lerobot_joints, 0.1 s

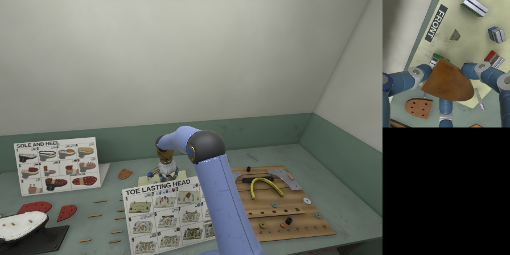R joints -10 43 13 87 -11 53 25, 557 168 125, -1 0 -100, 100 2 -1, 42, tips 0 -28 146, 25 15 146, -26 14 146. Torso joints 585. Base. Camera 28 137 809, 82 -14 -56, -16 -99 0
{"j1.pos": -10.1, "j2.pos": 42.6, "j3.pos": 12.7, "j4.pos": 86.7, "j5.pos": -10.8, "j6.pos": 52.5, "j7.pos": 25.2, "grip.pos": 30, "thumb_x.pos": 0.0, "thumb_y.pos": -28.1, "thumb_z.pos": 145.6, "index_x.pos": 25.3, "index_y.pos": 14.7, "index_z.pos": 146.0, "middle_x.pos": -25.8, "middle_y.pos": 14.4, "middle_z.pos": 145.7, "t1.pos": 584.9, "forward.pos": 0.0, "left.pos": 0.0, "turn_left.pos": 0.0}

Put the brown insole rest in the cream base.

{"j1.pos": -13.6, "j2.pos": 46.4, "j3.pos": 12.2, "j4.pos": 84.6, "j5.pos": -11.2, "j6.pos": 50.5, "j7.pos": 28.3, "grip.pos": 19, "thumb_x.pos": 0.0, "thumb_y.pos": -14.3, "thumb_z.pos": 140.4, "index_x.pos": 4.4, "index_y.pos": 5.4, "index_z.pos": 137.0, "middle_x.pos": -5.7, "middle_y.pos": 4.1, "middle_z.pos": 136.7, "t1.pos": 585.0, "forward.pos": 0.1, "left.pos": 0.0, "turn_left.pos": 0.0}
